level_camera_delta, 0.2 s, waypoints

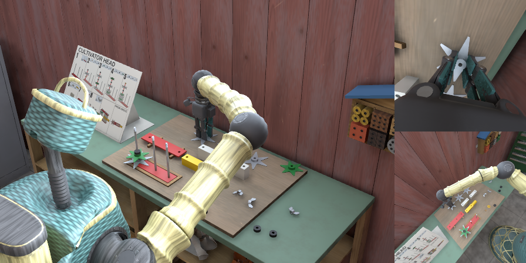R -6 1157 1793, 0 100 -1, 66 1 75, 21. Camera 1194, -2 54 84, 100 3 0

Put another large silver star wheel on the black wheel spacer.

R466448479500500500492
